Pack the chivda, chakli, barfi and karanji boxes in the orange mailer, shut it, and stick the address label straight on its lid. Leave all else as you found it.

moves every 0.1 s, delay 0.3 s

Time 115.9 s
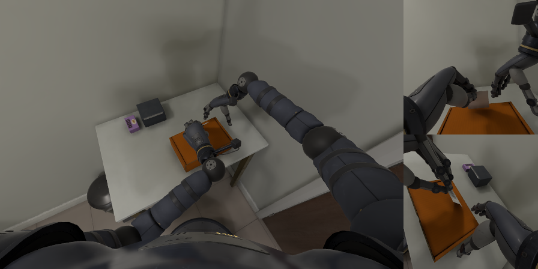C558 R520653366503597476411514544096t515488623i521606624m504606625r487607622l473601604e579595301 L499640350505569572561555443000t515462624i520452625m504447626r487439621l473451609e450632250 E502557

R493501490 L509513484
R491501487 L509516484
R488502484 L508519486
R485503482 L506520489
R485505480 L504520492m500502498
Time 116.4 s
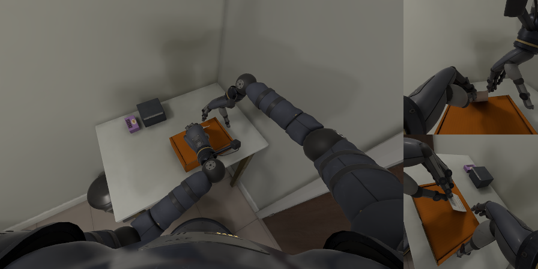C558 R517653363503597476411514544096t515488623i521606624m504606625r487607622l473601604e581597300 L501645346506570571561553442000t515462624i520452625m504447626r487439621l473451609e451633246 E502557

R485506481 L503518495
R487509484 L502515497
R490511487 L501511499
R494512492 L500505500
R497511497 L500501500
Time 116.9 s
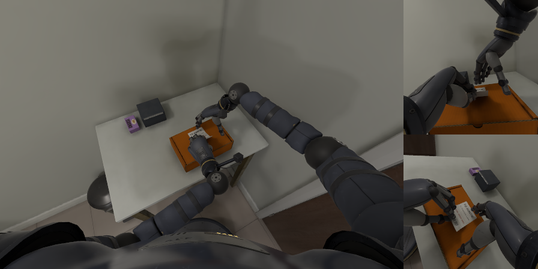C558 R510655354503597476411514544096t515488623i521606624m504606625r487607622l473601604e582600297 L504655341506570571561553442000t515462624i520452625m504447625r487439621l473451609e452633244 E502557

R499509499
R500509499
Rm500502501
R501508499m499503501
hold
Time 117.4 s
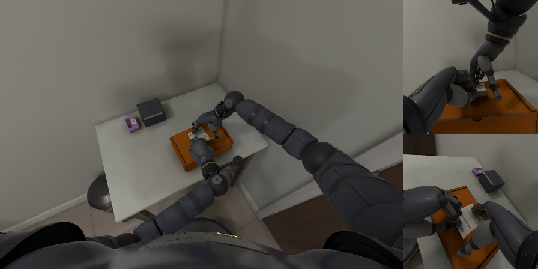C558 R507660350502597477411512544096t515488623i521606624m504604624r487607622l473601604e581603295 L504658341506570571561553442000t515462624i520452625m504447624r487439621l473451609e452633244 E502557

Rm499504501
Rm498505501
Rm498506501
hold
L499500502
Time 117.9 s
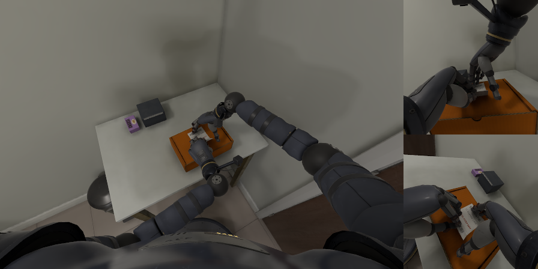C558 R507660351501597478411511544096t515488623i521606624m505604625r487607622l473601604e581604295 L504658341506570571561553442000t515462624i520452625m504447625r487439621l473451609e452633244 E502557

Rm498507500
hold
Rm498508500
Lm500501500
Rm497509500
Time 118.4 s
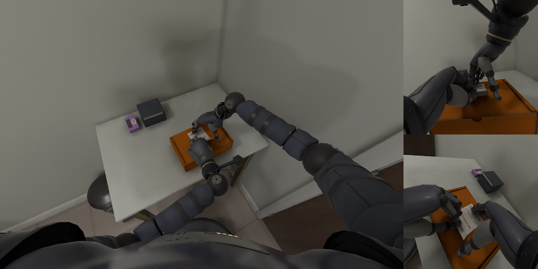C558 R507660351501598478411511544096t515488623i521606624m505604625r487607622l473602604e581604295 L504657341506570571561553442000t515462624i520452625m504447624r487439621l473451609e451633245 E502557

hold
Lt501495499i500505498
Rm498509499 Lt501498500i500502500m500501500
Rm498509499 L500502502t500501500i500499500m500499500r500499500l500499500
Rm498510499 Lt500502500i500498500m500498500r500498500l500498500
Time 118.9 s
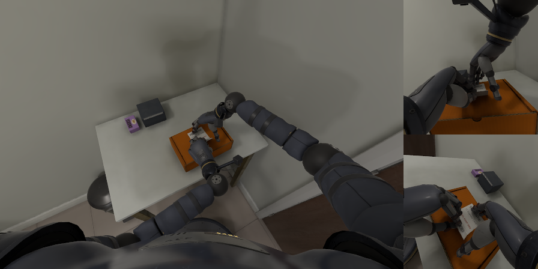C558 R507660351501598478411511544096t515488623i521606624m504605626r487607622l473602604e581604295 L504657341506570571561554442000t515462624i520452625m504447625r487439621l473451609e451633245 E502557

L500502501t500503500i500493502m500496500r500496500l500496500
Lt501504500i500493501m500495500r500495500l499495500
L499503502t501509500i500484501m500491500r500492500l499487501
Rm498510498 L499502502t501510500i500486501r500495501l500489500
Rm498511498 L500502501t501510499i500488500r500499501l500492500
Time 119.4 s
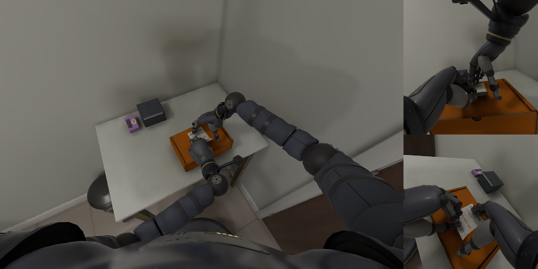C558 R507660351501598478411511544096t515488623i521606624m504605626r487607622l473602604e581604295 L504658341506570571561554442002t514465624i520451625m504444625r487437621l473448609e451633245 E502557

L502501498i501495499r500504500l501494500e499500503
L504500494t502505500e498500505
L508498489t503504500r500503500e498500503
Rm497511498 L510497484t503503501e500500498
L508497486t503502501e502500496
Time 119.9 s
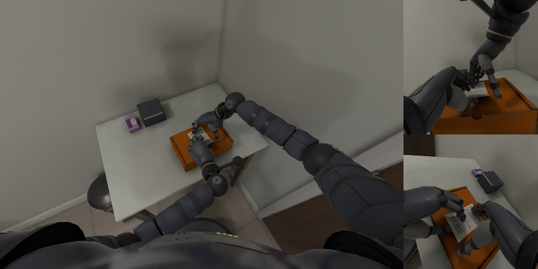C558 R507660351501598478411511544096t515488623i521606624m504605625r487607622l473602603e581604294 L504659341506570571561554442023t514474624i521436626m504436625r487432622l472436609e451633245 E502557

Rm497508499 Lt500495501e501500498
Rm498506500 Lt499493500
Rm498504500
Rm498504500
Rm498503500
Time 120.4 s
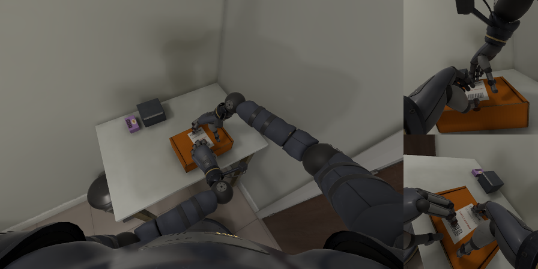C558 R507660351501598478411511544096t515488623i521606624m503611624r487607622l473602603e581604295 L507658335506570571561554442024t516475625i521436625m504436625r487435622l473433609e450633245 E502557

Rm499502501
Rm499500501
Rm500498502
Rm500497502
Rm500497502
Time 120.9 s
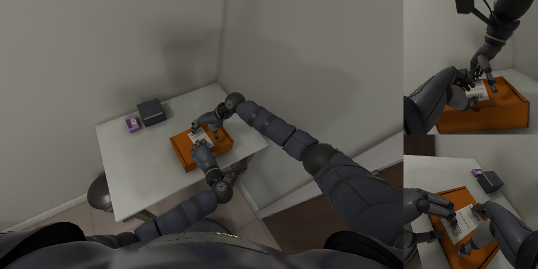C558 R507660351501598478411511544096t515488623i521606624m503612624r487607622l472602603e581604295 L507658335506570571561553442020t515471624i521436625m504436625r487435622l473433609e451633245 E502557

Rm500496502
Rm500495502
Rm500494502
Rm500494502
Rm500493502
Rm500492502
hold
Rm500491502
Rm500491502
Rm500490502
hold
Rm500490502
Rm500490502
Rm500489502
Lt500501500i500498500m500498500r500499500l500499500
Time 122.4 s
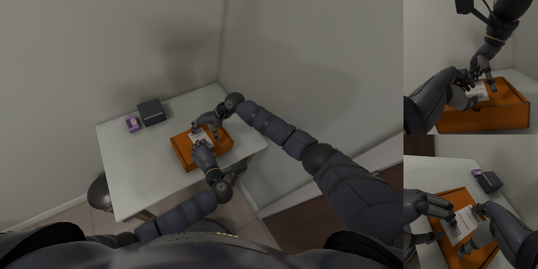C558 R506660351500598478411510544096t515488623i521606624m504609625r487607622l472603603e581604294 L507658335506570571561553442020t515471624i521436625m504436625r487435622l473433609e451633245 E502557

R504503496 L500496495t500509500i500490500m500490500r500490500l500490500
R504495495497499497500m500488502 L500489486t500514500i500486500m500486500r500486500l500487500
R509492486m501490502 L493484478r500489500l500488500
R515495472m501499501 L483483472r500494500
R514503471m500507499e524502486 L473483470
R507510484m500508498 L466483470
